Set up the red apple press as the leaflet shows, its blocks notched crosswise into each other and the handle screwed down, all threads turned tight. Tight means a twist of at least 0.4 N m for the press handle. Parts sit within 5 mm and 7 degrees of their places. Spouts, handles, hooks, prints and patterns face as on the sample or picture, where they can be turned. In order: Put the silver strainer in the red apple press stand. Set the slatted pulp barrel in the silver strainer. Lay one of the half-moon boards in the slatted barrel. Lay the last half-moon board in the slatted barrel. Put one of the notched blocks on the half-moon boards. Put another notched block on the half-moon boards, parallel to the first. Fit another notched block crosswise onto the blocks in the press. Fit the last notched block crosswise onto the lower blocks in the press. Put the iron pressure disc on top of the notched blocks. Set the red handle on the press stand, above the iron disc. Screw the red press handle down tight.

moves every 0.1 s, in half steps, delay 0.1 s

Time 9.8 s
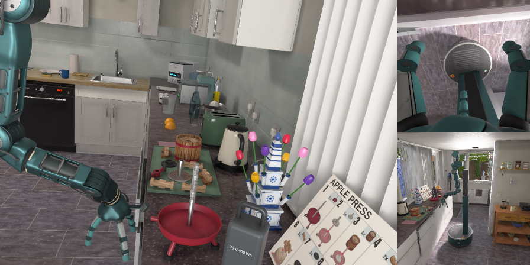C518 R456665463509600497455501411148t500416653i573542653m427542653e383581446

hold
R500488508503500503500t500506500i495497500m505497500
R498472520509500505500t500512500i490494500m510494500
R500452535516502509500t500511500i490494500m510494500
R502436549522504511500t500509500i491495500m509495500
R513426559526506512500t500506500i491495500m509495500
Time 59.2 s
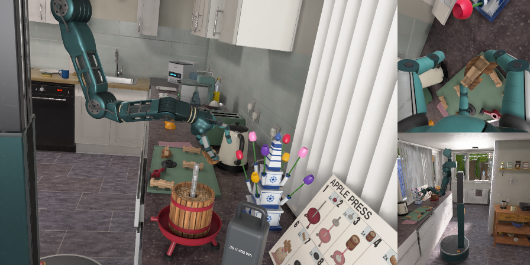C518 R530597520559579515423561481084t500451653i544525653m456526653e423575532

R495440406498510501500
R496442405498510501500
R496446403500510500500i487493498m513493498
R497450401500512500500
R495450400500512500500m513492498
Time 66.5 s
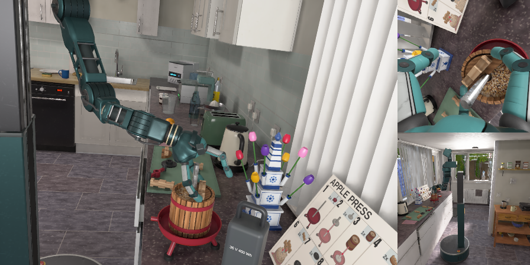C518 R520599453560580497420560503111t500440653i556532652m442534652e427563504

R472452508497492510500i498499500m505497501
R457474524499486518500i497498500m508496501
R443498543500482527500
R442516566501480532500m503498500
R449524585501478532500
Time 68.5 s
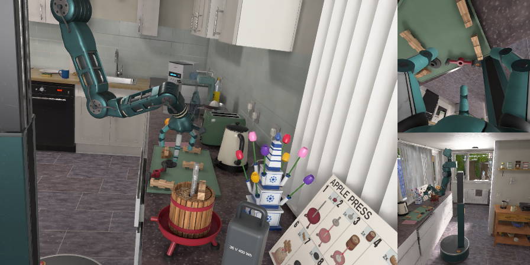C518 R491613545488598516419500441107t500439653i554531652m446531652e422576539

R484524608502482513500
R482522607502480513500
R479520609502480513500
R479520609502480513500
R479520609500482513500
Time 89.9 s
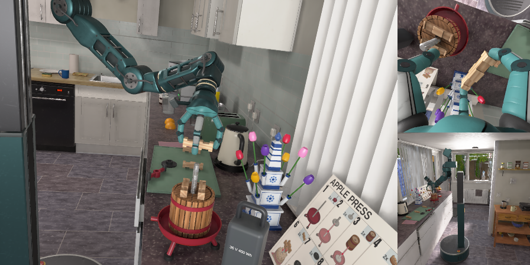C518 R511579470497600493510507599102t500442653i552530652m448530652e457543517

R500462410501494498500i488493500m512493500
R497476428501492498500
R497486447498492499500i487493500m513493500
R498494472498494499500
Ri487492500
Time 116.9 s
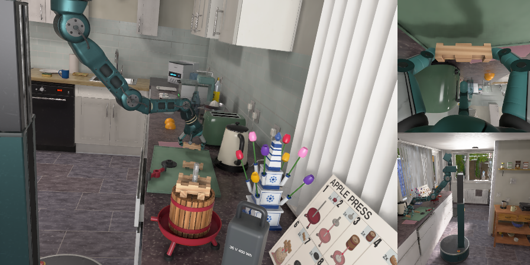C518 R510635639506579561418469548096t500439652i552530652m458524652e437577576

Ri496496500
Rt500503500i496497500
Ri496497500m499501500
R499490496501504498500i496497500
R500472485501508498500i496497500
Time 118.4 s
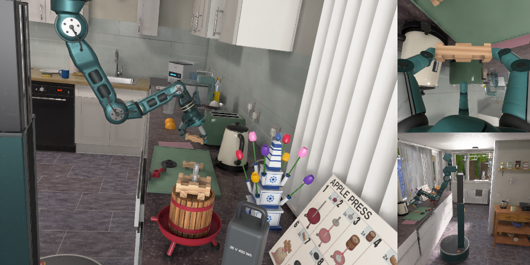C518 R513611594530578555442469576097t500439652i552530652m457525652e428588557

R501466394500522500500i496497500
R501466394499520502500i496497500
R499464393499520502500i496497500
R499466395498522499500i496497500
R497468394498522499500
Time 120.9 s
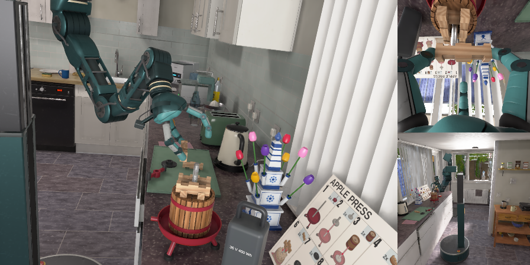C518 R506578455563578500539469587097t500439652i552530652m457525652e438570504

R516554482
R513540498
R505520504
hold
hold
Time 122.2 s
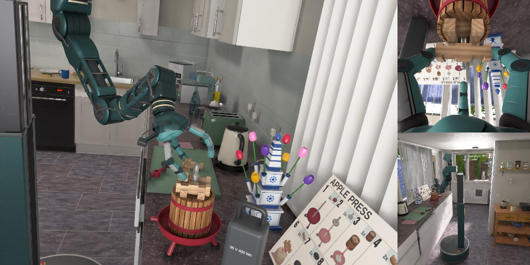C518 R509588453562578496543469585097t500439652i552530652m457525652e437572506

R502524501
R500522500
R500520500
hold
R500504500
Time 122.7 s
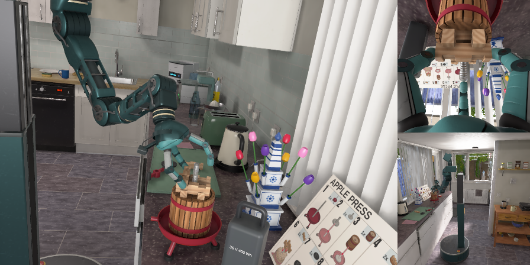C518 R509593453562578496543470585097t500439652i552530652m457525652e436574507

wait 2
Rt500502500i497498500
Rt500501500i499499500
Rt500499500i501500500
Rt500499500i501501500m499501500
Rt500498500i502501500m498501500
Rt500497500i502501500m497502500
Rt500495500i505503500m493504500
Rt500493500i508504500m485508500
Rt500496500i505503500
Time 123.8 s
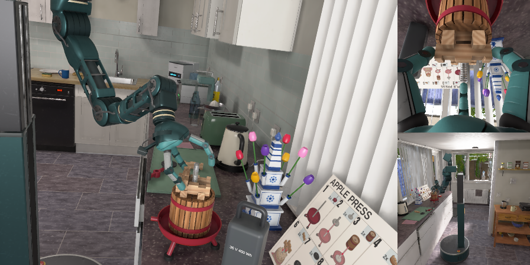C518 R509594453562579496544470585112t500432652i558533652m449529653e436574507

Rt500499500i501501500
hold
hold
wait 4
R491478501
R484456504m499501500
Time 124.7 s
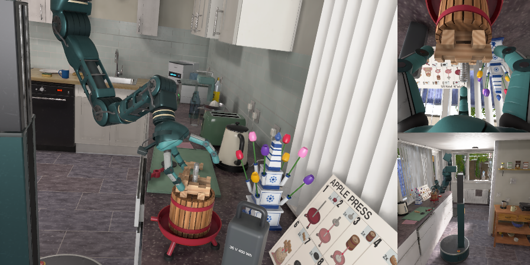C518 R508592453562579496544470585120t500431652i560534652m441534652e436574507

R478442510498494499500t500498500i501501500m498501500
R476442524499484498500
R477456556501474498500
R479476588502466499500
R488494607502464499500
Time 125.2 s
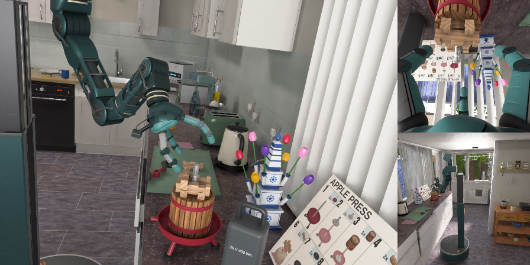C518 R503580461563578504532470590123t500430652i560535652m440535652e435575508

R496508614503464497500
R503520614501464496500
R506528611499464498500
R511532608501466498500
R513536609501466498500
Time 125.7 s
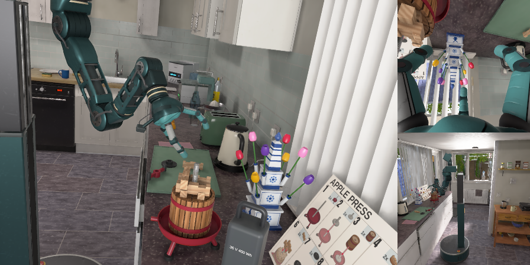C518 R503585494559576526498469595123t500430652i560535652m440535652e430584520

R513540607500468500500
R513542607502468501500
R516542605502468501500
R516542603502468501500
R514542603501470502500
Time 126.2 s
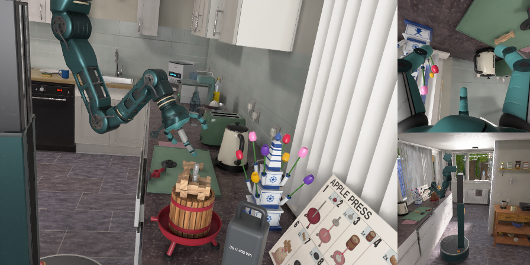C518 R506596522549576542471469590123t500430652i560535652m440535652e426589532

R514544605501470502500
R516544605501468502500
R516542605502468501500
R514542605500470500500
R512544604500470500500
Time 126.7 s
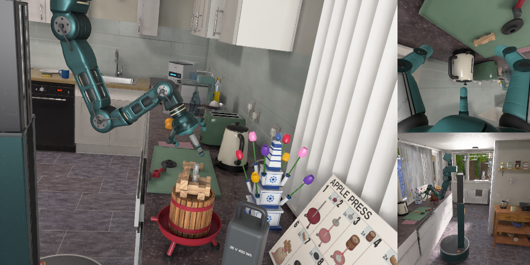C518 R509606548535577554450467580123t500430652i560535652m440535652e424590541

R512544604500468500500
R510544604500468500500
R509546605500466500500
R509550601500466500500
R507550592498466499500
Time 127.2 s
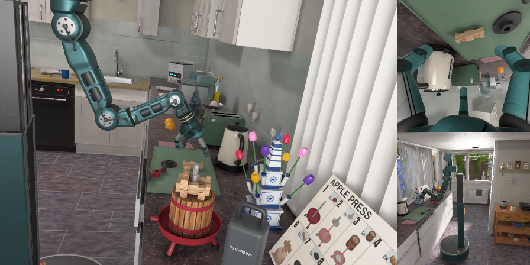C518 R511618575517577561429467562123t500430652i560535652m440535652e427589548

R506548577498468499500
R505542552496474499500
R504534528496482499500
R501520511498490499500
hold
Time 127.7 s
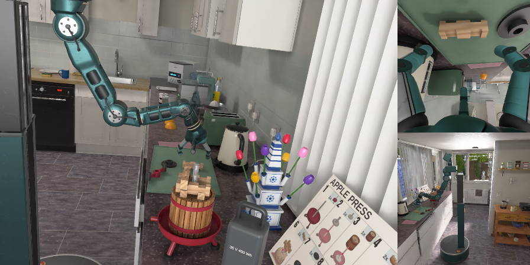C518 R512629590503579561416469544123t500430652i560535652m440535652e431587552

hold
hold
R500518500
R500536500
R498544499
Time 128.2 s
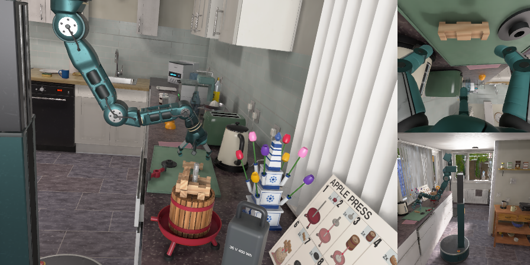C518 R512633590502579561416469544123t500430652i560535652m440535652e431587552

R501538498501500498500
R501532498
R500526500
R500516500
hold
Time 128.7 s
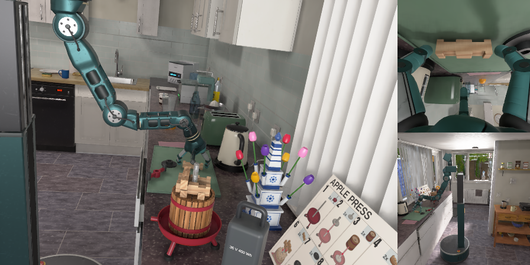C518 R512641590503579562415469543123t500430652i560535652m440535652e430588552

hold
Rt500505500i497498500m503498500
Rt500510500i492496500m508496500
Rt500513500i489494500m511494500
Ri495497500m505497500
Rt500500501i499500500m505497500
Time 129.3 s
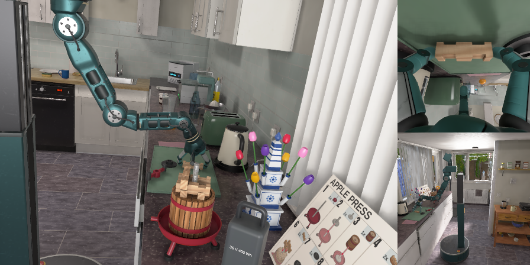C518 R512641590503579562415469544105t500440652i553531652m448530652e430588552

Rt500495501i495497501
Rt500501501i488493500m509495500
Rt500508500i484491499m513492499
Rt500511500i488493499m512493499
Rt500518499i484490499m513493498
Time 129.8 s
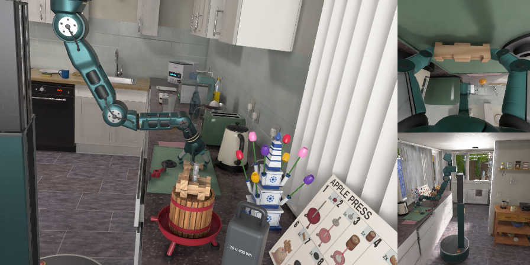C518 R512641590503579562415469544094t500437653i549528652m459524652e430588552

Rt500513499i487492499m505497499
Rt500509500i490493500m499501501
Rt500507500i491493500m494503501
R500496500t500505500i494495500m492504501
R500486500t500504500i495495500m494504501
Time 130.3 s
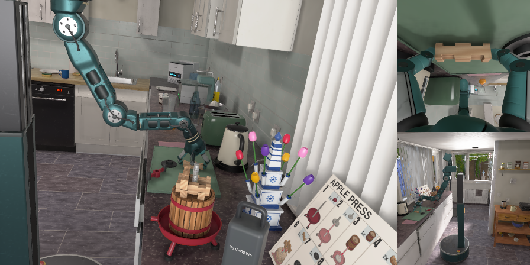C518 R512641590503579562415469544092t500438652i550529653m463521652e430588552

R500474500i495496500m495503501
R500466500t500504500i495496500
R500464500t500503501i495496500m498501500
R500476500i495496500m498501500
R500490500t500503500i496497500
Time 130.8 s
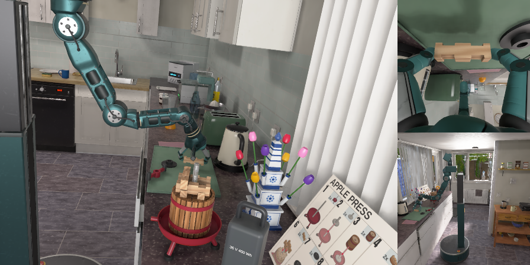C518 R512634590503579562415469544097t500437652i551529653m457525653e430587552

Rt500505500i495496500m501500500
Rt500509500i492494500m504498499
R501496498500502500500i491493499m505497499
R500482492502506499500t500507501i492493500m503498500
R501466482502512499500t500505500i494494500m499500500
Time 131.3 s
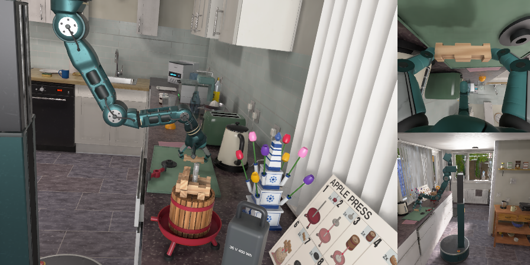C518 R512632590505578562416469545094t500438652i550529652m460523652e430588551

R507454458502522499500i495495500m498501500
R512450433502528499500t500504500i495496500m497502500
R516448413502532501500i495496500
R517450403500532500500t500503500i495496500m498501500
R518452399500532500500i495496500m498501500
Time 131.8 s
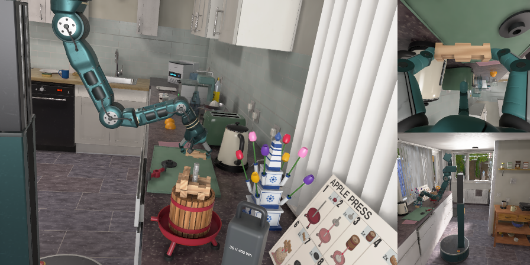C518 R515621574519577561428469562097t500438652i551529652m457525652e429589546

R517454398500530500500i496497500
R517454398500530500500i496497500
R515456398499528502500i495496500
R513456397499528502500t500505500i495496500m501499500
R513456395498528499500i495495500m502499500
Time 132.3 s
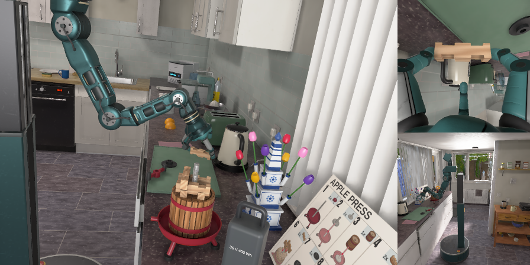C518 R520609548534577554447469579098t500437652i551529652m456525652e433586538

R511456397498528499500i495495500
R509456396500528500500i495495500
R508456398500528500500i495496500m499500500
R506458397499530502500t500504500i495496500
R506456397499530502500i495496500m498501500
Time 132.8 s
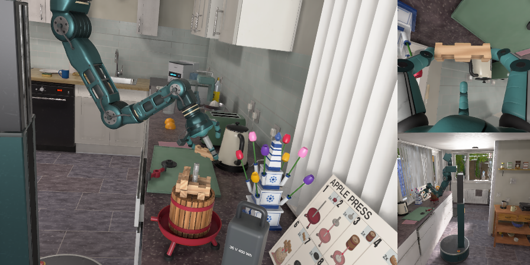C518 R523596517548577542471469591097t500438652i551529652m457525652e438581528

R506454397500528500500t500503500i495497500
R505456397498528499500
R503456396498530499500
R502456398500530500500t500504501i495496500
R500456398500530500500t500505501i495496500m501499500
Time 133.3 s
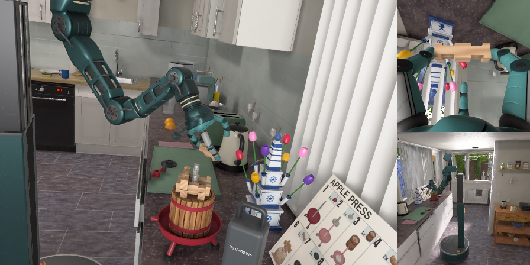C518 R525585490557577528496469595098t500437652i551529652m456526652e444572516

R498456397498532499500i495495500
R496456396498534499500t500506500i494494500m503499500
R496462398500536500500i494494500
R493468401500538500500i494494500
R492482418498538499500t500505500i495495500m499500500
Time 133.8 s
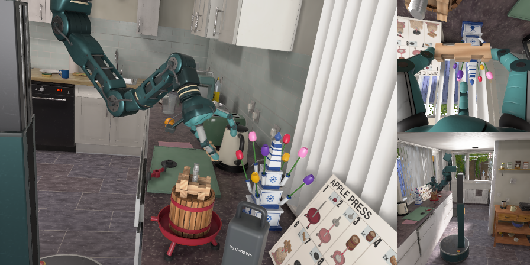C518 R524574462563577509525469592096t500438652i551529652m458524652e448561505

R490500436498536499500t500504500i495496500
R490528464499524502500i495496500m498501500
R490550486499512502500t500503500i495496500
R490558499500506500500i496497500m498501500
R491548501i496497500
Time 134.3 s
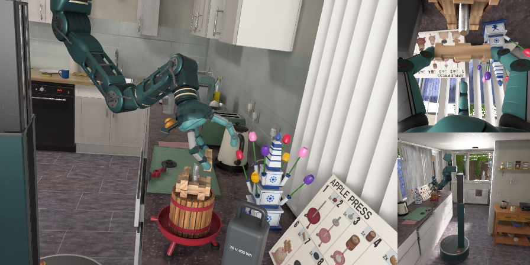C518 R522581453563578497542469585097t500437652i551529652m457525652e446563504

R496528501i496497500
R498510501t500505500i495496500m501500500
Ri495495500m502499500
Rt500506500i494495500
R500500500i495495500
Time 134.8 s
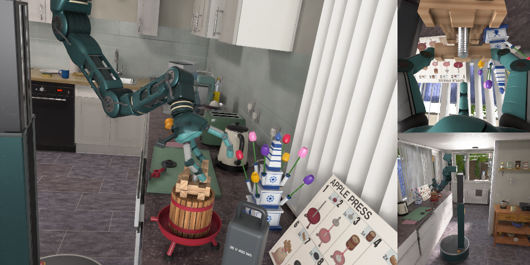C518 R521586453563577497542469585097t500438652i551529652m457525652e444565505

R500506500499500502500t500504500i495495500
R500514500i495496500m499500500
R500518500499498502500i495496500
R500518500i495496500m498501500
R498518501t500503500i496497500
R498518501i496497500
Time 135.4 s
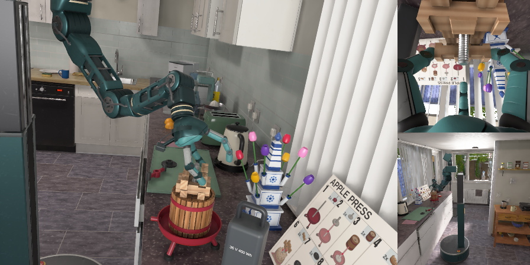C518 R521590453562578497542470586098t500437652i551529652m456525652e444566506

R500516500i496497500
R500514500t500505501i495496500m501500500
R500510500i495496500m502499500
Ri495495500
Rt500505500i495495500
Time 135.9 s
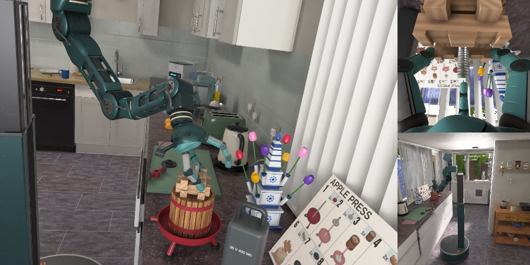C518 R521593453562578497542470586097t500438652i550529652m457525652e443567506

Ri495495500
Rt500504500i496496500
Rt500501500i499499500
Rt500499500i501500500m499500500
Rt500498500i501501500m498501500
Rt500498500i502501500m497501500
Rt500497500i502501500m497502500
Rt500495500i505503500m493504500
Rt500493500i508504500m486508500
Rt500497500i505503500
Rt500501500
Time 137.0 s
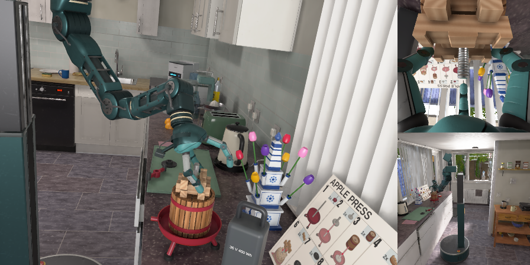C518 R521593453562578497542470586116t500430652i558533652m446531653e443567506

hold
hold
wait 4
R491478501
R484456504t500506500i497498500m503498500
R484446505497496503500t500512500i493496500m508495500
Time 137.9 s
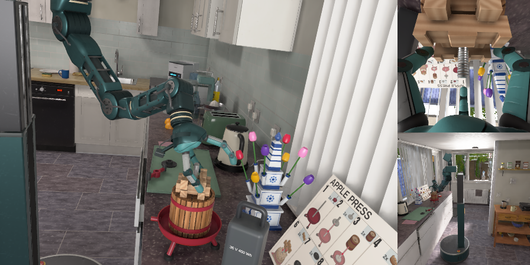C518 R519589453562578497542470586118t500433652i558534652m442534652e443567506

R488450511491488508500t500513500i489494500m511494500
R503460526484480512500i489494500m511494500
R514472542479474513500i489494500m511494500
R522484565479470514500t500503500i489494500m511494500
R520494584481470515500t500504500i489494500m510494500
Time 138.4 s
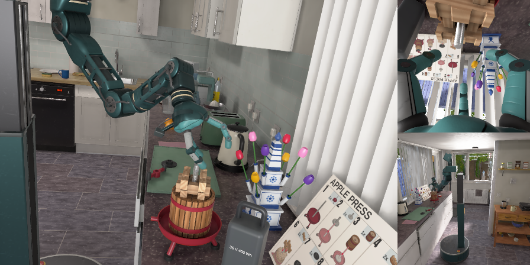C518 R519580459556583496530484594087t500446652i544525652m456525652e447566510

R513508600483472516500t500507500i490494500m510494500
R502520609486474517500t500511500i490494500m510494500
R493532613491476516500t500512500i496498500m504498500
R487536611494478513500t500512500i496498500m504498500
R482542607494480513500t500501500i497498500
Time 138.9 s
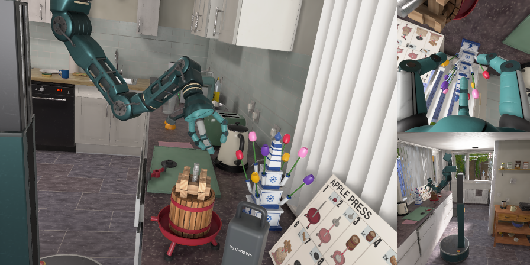C518 R520585486545589497508499600058t500460652i531518652m469518652e446574526

R480542605494480513500t500503499i491495498m509495498
R476544606496480513500t500504500i499499500m501499500
R474544605496480513500t500505499i497498499m503498499
R472544604496482513500t500500501i503502501m497502501
R470544606496480513500t500501501
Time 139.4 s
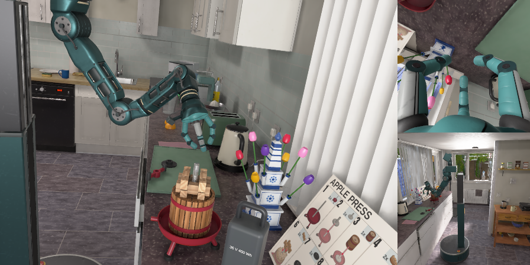C518 R514596514535594499490505599047t500466652i526515652m474515651e439583540

R468544603496480513500
R466544603496480513500
R466544603498480512500
R464544602496480511500
R463546601496480511500
